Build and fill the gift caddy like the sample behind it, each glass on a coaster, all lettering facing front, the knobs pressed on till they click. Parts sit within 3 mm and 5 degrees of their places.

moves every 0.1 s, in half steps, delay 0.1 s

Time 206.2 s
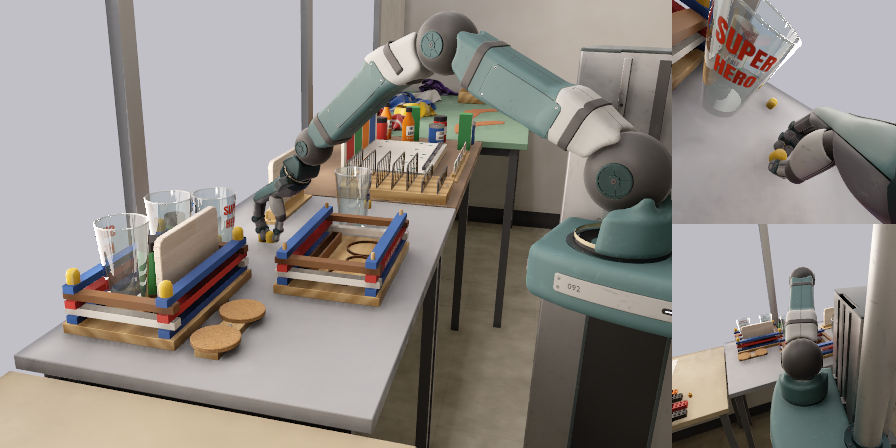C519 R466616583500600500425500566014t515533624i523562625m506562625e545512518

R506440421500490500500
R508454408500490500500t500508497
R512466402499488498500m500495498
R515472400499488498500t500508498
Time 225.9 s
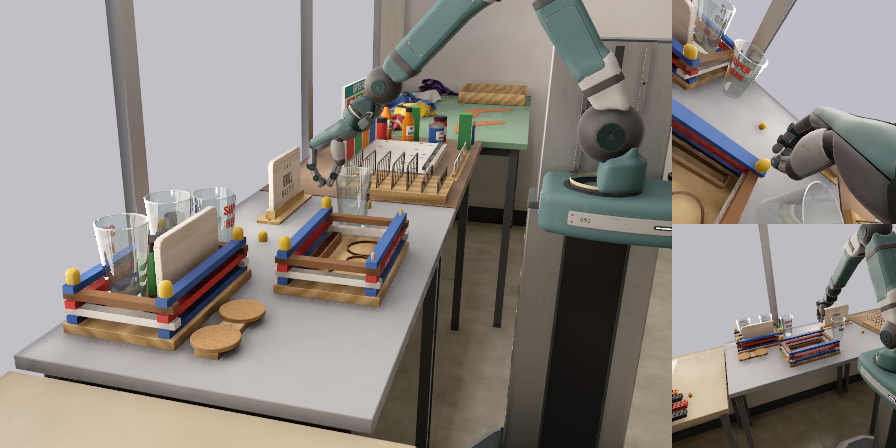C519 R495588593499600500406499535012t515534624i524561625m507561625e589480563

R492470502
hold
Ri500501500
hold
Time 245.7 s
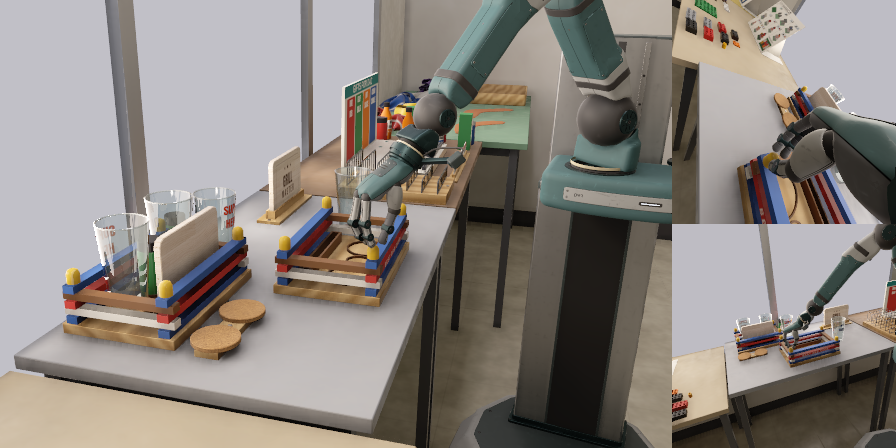C519 R517598518497600496410495457008t515535624i524558625m507558626e598484565

R500502500t500502500i500499500m500499500
R500504500t500507498i499496499m500496499
R500508500t499497501i500501501m500501501
R502514499t499498501
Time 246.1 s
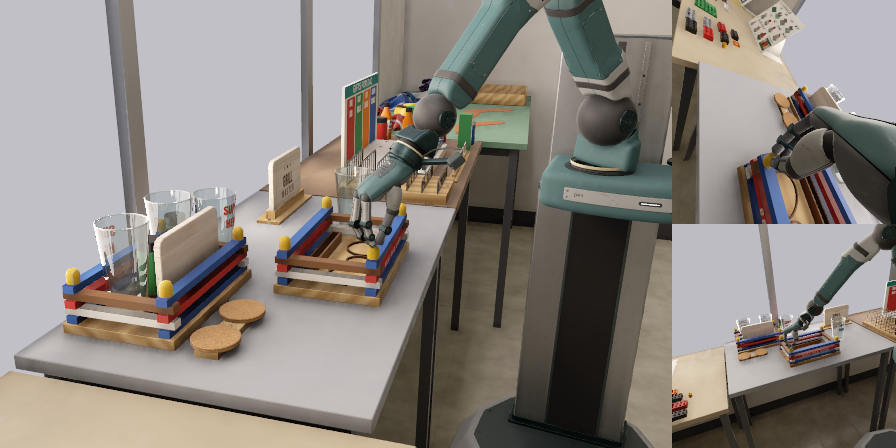C519 R517598518497600496410495457000t516541623i523555625m507555625e598484565

R503524501
R504532503m500503502
R505538502
R507540501m500505505
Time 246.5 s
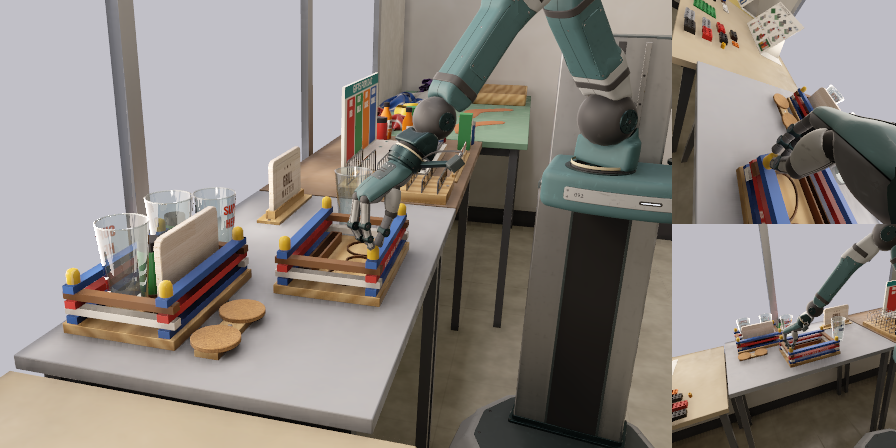C519 R516599518495600495410493457003t515538624i523557626m506553622e597485565

hold
Ri501500499m501506506
R505540502m501507507
Rm501508507
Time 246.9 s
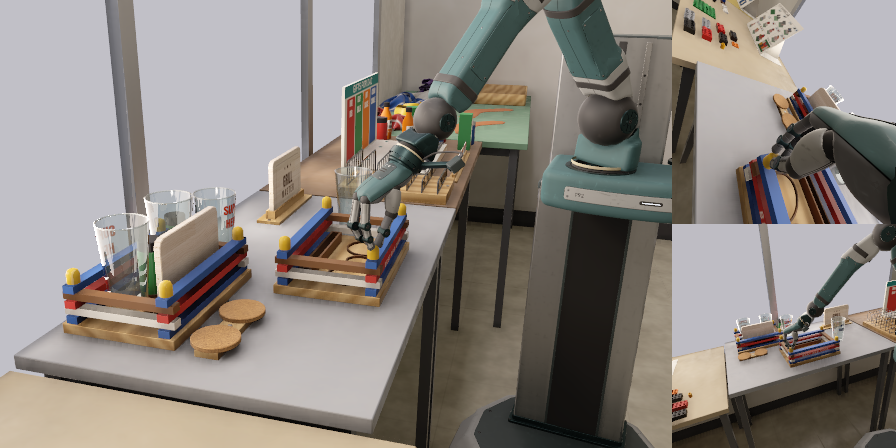C519 R516599518495600495410493457003t515537625i524556625m506553622e597485565

R507526501t500486500i500512500m500523507
R507500501t500470499i501524501m500534506
R492478493t500456497i501532501m500554502
R463462484t500468499i499530500m499537499
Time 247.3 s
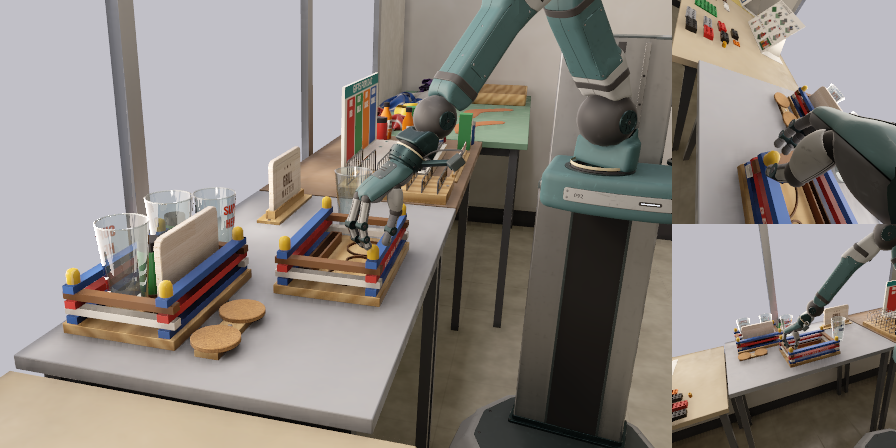C519 R515596517497600496410495457070t515504624i525583626m506594628e598484565

R439464477502500499500t500484499m500515496
R414480470t501498501m500498499
R400492464502502499500t500501501m501495500
R396500466502502499500m500496500
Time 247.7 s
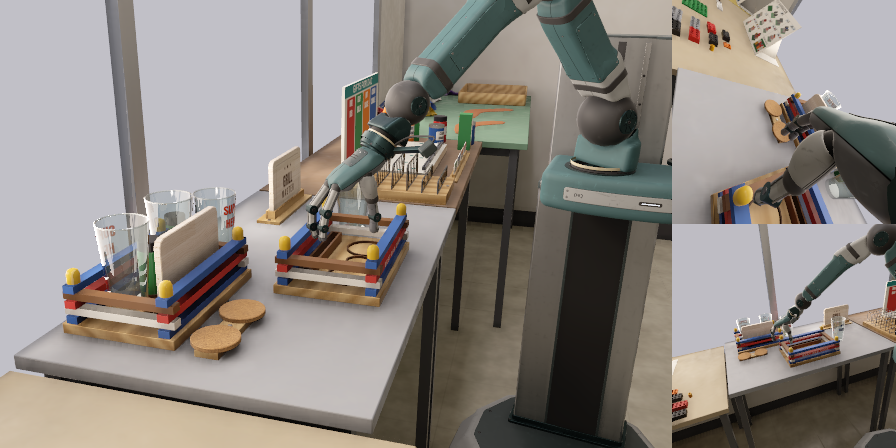C519 R496592511498600498410498457087t516496625i524597625m506599625e590491562

R397506468502502499500t499501500m500498500
R397514468
R399526471500502500500
R403538474502502499500
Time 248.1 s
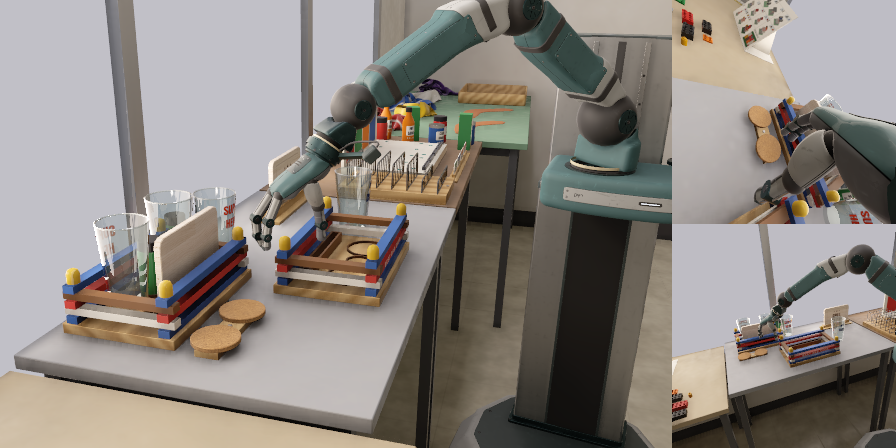C519 R477595505500600499409499458085t515497625i524597625m506597625e575508556

R415556479
R431576483
R455578489
R476568493
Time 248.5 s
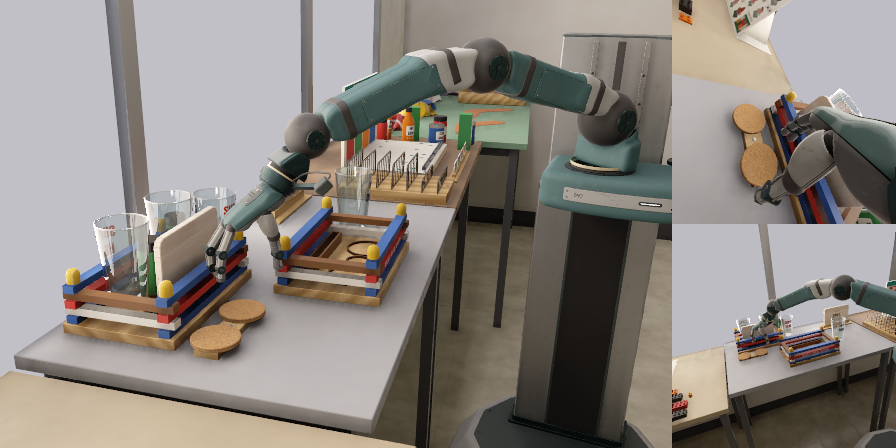C519 R462609502501600500409501459085t515497624i524597625m506597625e564533552

R489546497
R497522499
R500506500500500500500
hold
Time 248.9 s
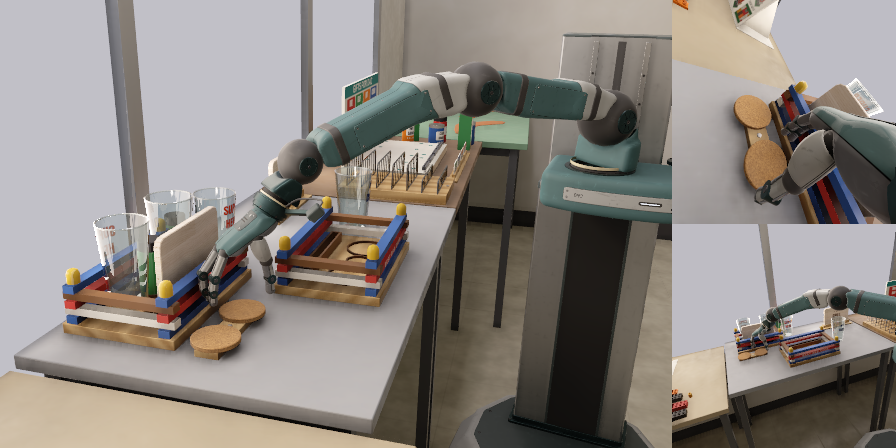C519 R461616501500600500409500459085t515497624i524597625m506597625e563538552

hold
R503514501
R504530503
R501534502
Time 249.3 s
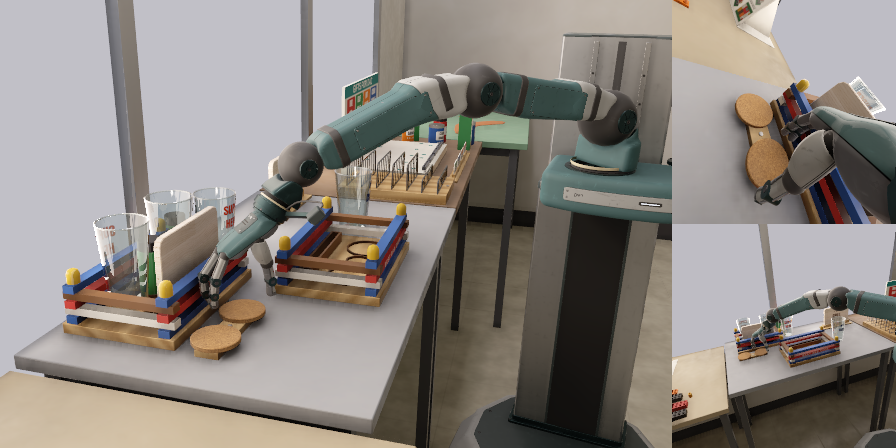C519 R461619501500600500409500459085t515497624i524597625m506597625e563539552

R500528500t500505500i500495500m500495500
R500518500
Rm500495500
Rt500504500i500495500m500495500
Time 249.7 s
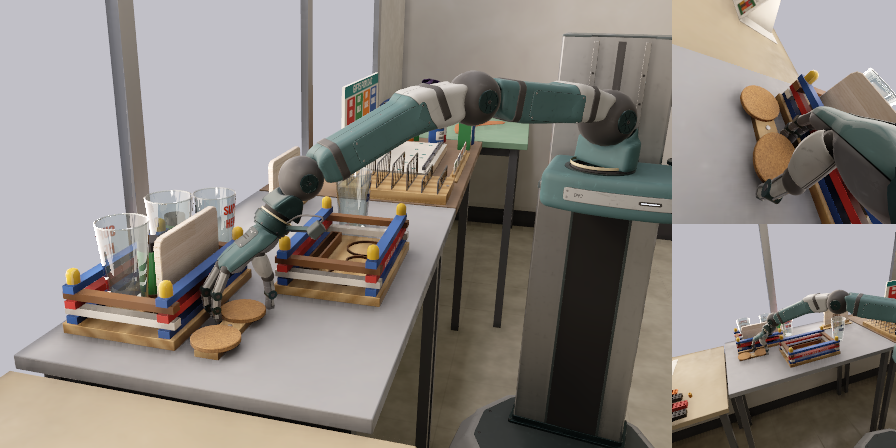C519 R461623501500600500409500459075t515502625i524592625m506592625e562542551

Rt500504500m500495500
Rt500499500i501500500m500499500
Rt500504500i500499500m500499500
Rt500508501i500498501m500498500
hold
R502496499i500496500m500497499
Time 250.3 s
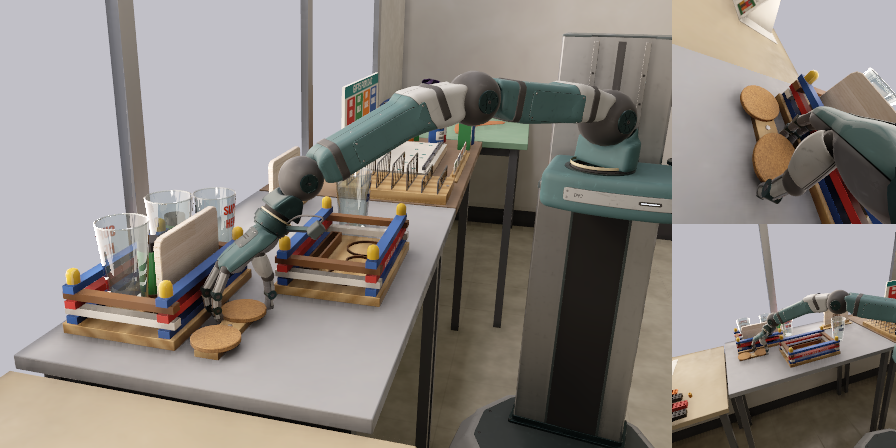C519 R461623501500600500409500459073t515503625i524591626m506591625e562542551

R503474501t500506500m500496500
R504448503
R510424506
R517410509
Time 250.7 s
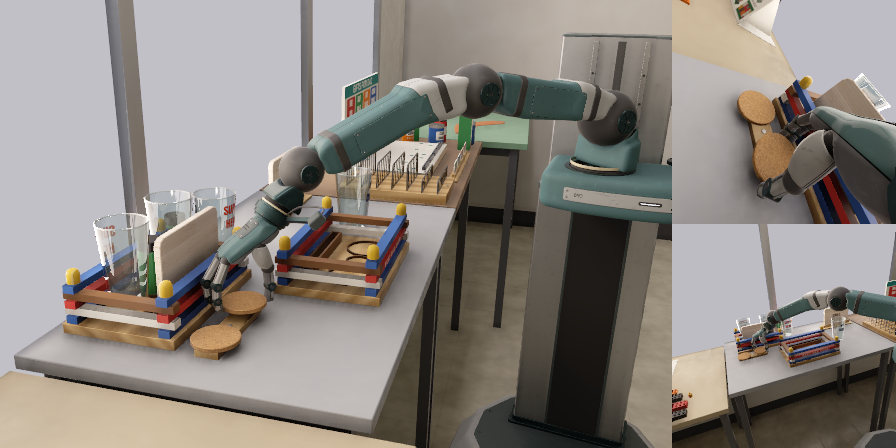C519 R462615502500600500409500459073t515502625i524590625m506590625e564534552

R521404509
R521408509
R518428508
R513450507
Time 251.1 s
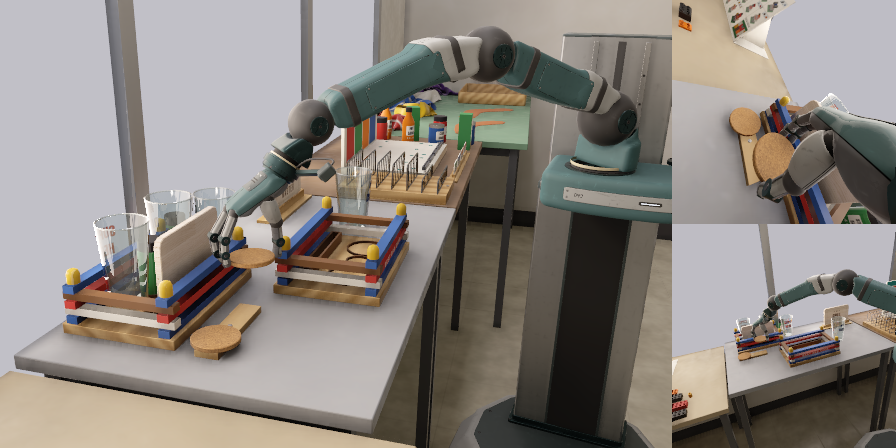C519 R467594504500600500409500459073t515502624i524590625m506590625e569518555

R505472504
hold
hold
hold
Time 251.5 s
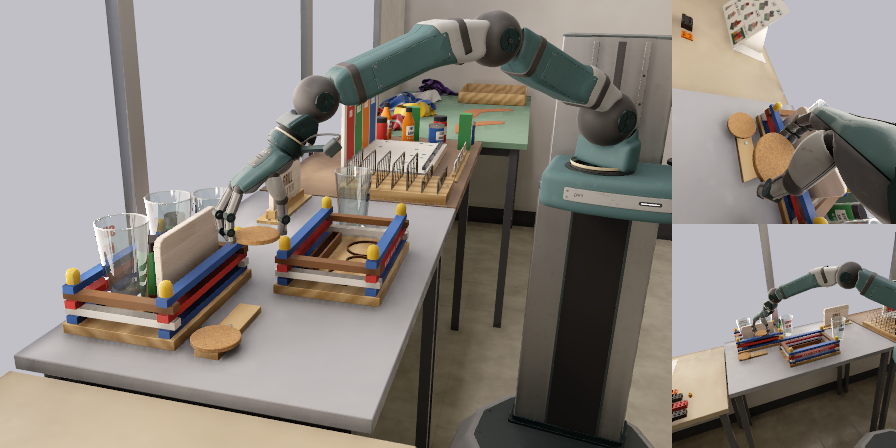C519 R467590504500600500409500459073t515502624i524590625m506590625e570516555

hold
B491500507
B476500518
R504496503 B460499530
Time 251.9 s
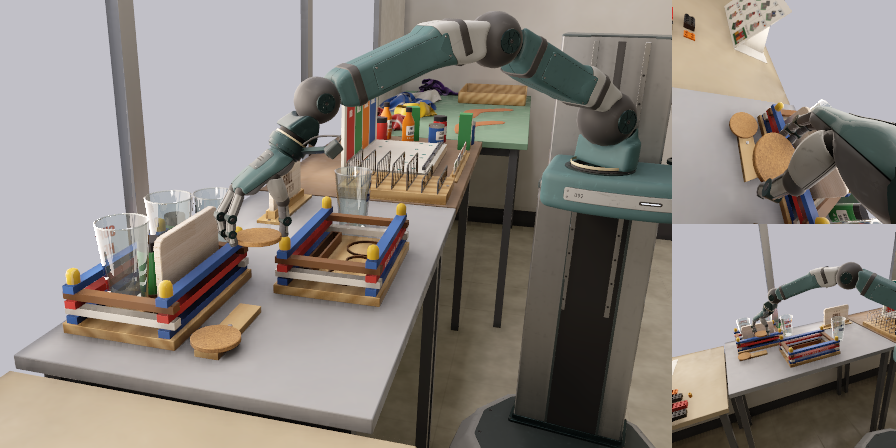C519 R471591504500600500410501457073t515502624i524590625m506590625e573516558

R504494503 B451498538
B448498540
B454498534
R500502500 B464499526
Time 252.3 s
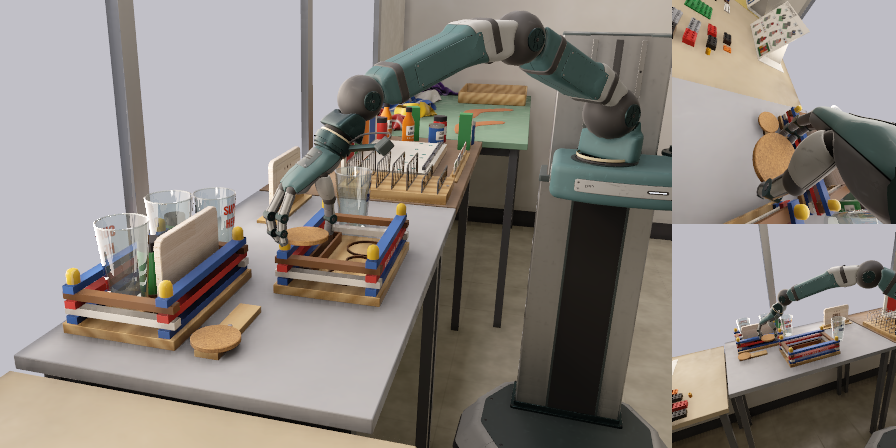C519 R494590505500600500416500446073t515502624i524590625m506590625e586516569

B480500514
R497502499 B491500504
R496502497 B488500500
B475500500
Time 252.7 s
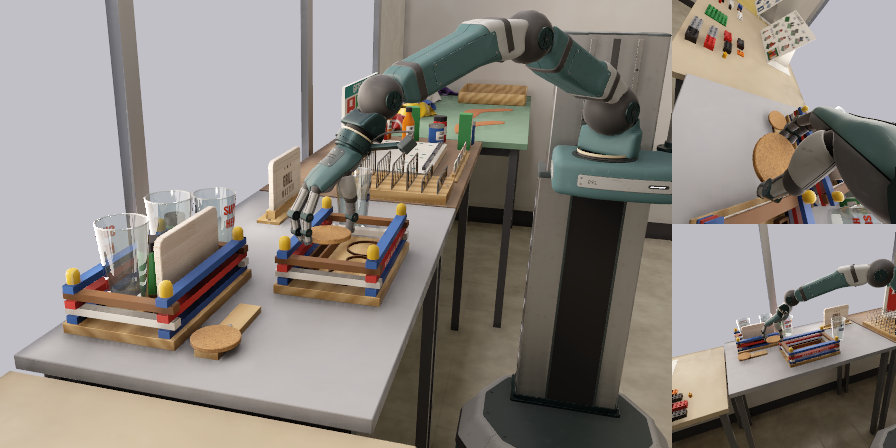C519 R496591507500600500417500444073t515502624i524590625m506590625e590516574

B461500500
B451500500
B444500501
B440500501
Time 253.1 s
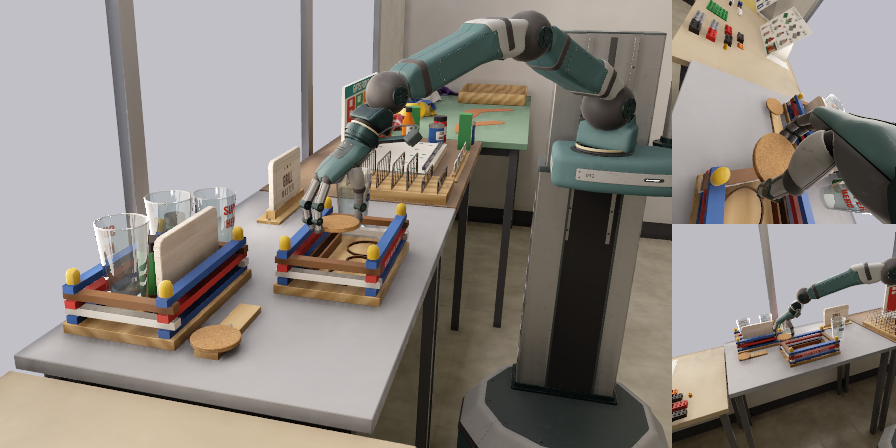C519 R502590527500600500417500444073t515502624i524590625m506590625e596516594

B439500501
B441500500
B447500500
B456500500
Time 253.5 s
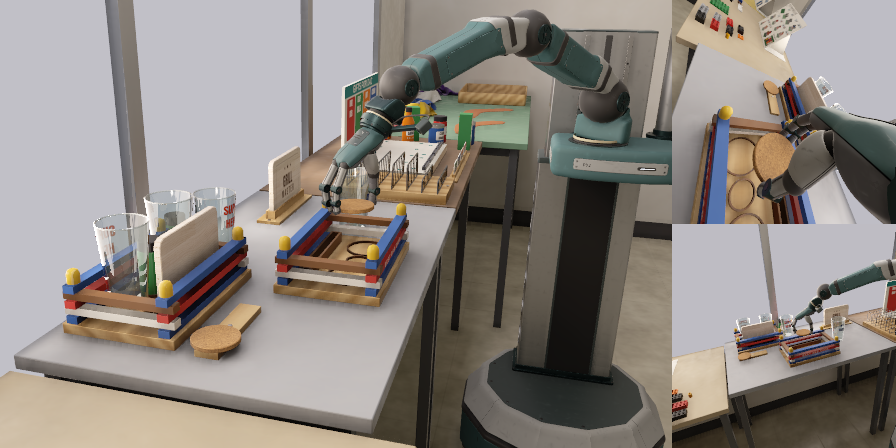C519 R511590554500600500417500444073t515502624i524590625m506590625e603516618

B467500501
B481500501
hold
hold
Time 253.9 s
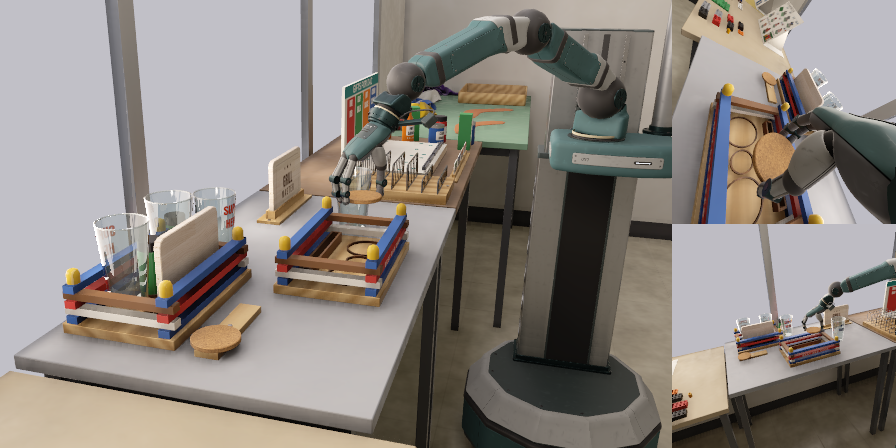C519 R513590560500600500417500444073t515502624i524590625m506590625e606516627

hold
hold
hold
hold
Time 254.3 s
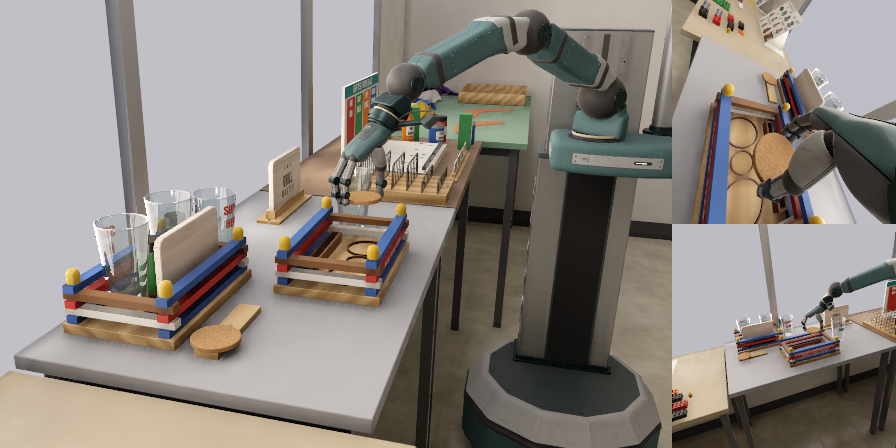C519 R513590560500600500417500444073t515502624i524590625m506590625e606516627

R510508526500502500500
R519518554501504502500
R521526557
R516532546501502502500
